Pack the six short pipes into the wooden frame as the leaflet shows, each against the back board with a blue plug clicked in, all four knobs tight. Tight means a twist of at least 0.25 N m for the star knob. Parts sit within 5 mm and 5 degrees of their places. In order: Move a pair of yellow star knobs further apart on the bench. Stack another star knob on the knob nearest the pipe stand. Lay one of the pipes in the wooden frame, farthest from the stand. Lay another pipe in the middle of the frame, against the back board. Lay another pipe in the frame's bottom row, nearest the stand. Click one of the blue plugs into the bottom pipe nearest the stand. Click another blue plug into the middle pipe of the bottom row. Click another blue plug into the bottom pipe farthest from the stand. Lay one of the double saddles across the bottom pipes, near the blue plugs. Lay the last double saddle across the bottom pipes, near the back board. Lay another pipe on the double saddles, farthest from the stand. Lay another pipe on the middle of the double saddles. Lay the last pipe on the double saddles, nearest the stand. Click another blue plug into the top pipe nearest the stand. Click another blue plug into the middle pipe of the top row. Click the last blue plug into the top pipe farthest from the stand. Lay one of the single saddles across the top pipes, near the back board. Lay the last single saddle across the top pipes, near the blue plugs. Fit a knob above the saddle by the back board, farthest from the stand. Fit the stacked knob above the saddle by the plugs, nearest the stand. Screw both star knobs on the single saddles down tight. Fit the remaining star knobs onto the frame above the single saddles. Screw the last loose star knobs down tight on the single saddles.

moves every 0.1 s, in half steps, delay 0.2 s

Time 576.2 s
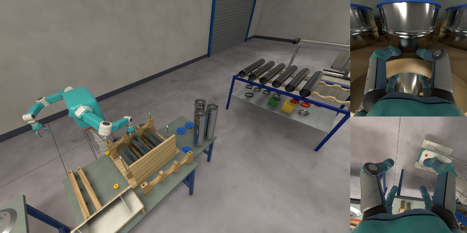C539 R141763517500600500599500517079t500454623i547500623m500546623r453500623e125713588 L374785520501600500505500600047t500530622i530500623m500469622r469500622e351700459

Lm498535480
Lm498535480
L500506500t500487496i481500493m499520493r519500494
Lt500501500i499500500m500501500r501500500
Lt500502500i501500500m500499500r499500500
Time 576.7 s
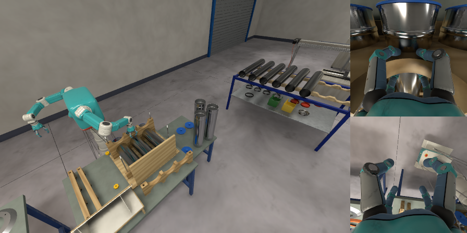C539 R141763517500600500599500517079t500454623i547500623m500546623r453500623e125713588 L374785520501600500505500600047t500530622i530500623m500469623r469500622e351700459

Lt500502500i502500500m500498500r498500500
Lt500503500i503500500m500497500r497500500
Lt500507500i508500500m500493500r493500500
Lt500513500i513500500m500488500r488500500
Lt500510500i510500500m500491500r490500500
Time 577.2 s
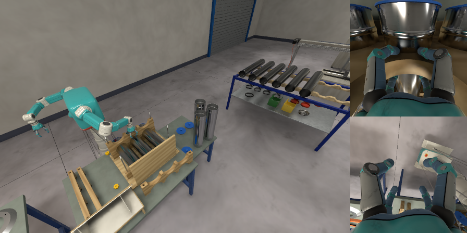C539 R141763517500600500599500517079t500454623i547500623m500546623r453500623e125713588 L374786520500600500505500600061t500537623i537500623m500463623r463500623e351701459

Lt500505500r494500500
Li501500500
hold
hold
L500488500
